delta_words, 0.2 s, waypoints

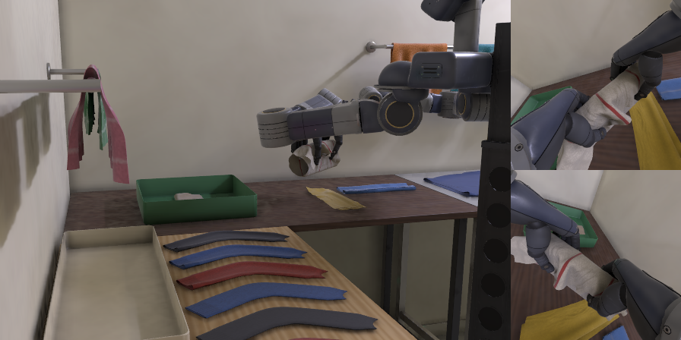R 242 313 1881, -14 97 -18, -91 -6 42, 18, tips 17 34 123, 20 70 125, 4 63 123, -12 62 122, -28 65 110. L 181 313 1803, 14 97 18, 61 6 -79, 20, tips 16 -27 125, 21 -69 126, 4 -56 125, -12 -55 121, -28 -58 109. Base. Camera 468, 0 19 98, 100 0 0

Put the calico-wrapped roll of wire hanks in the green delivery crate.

R right 1 up 1 tipaway 0 close 15t500515495i500487497m500499500r500500500l500500500 L up 1 tipaway 0 close 15t499497499i500504499r500500500l500500500 B501500501
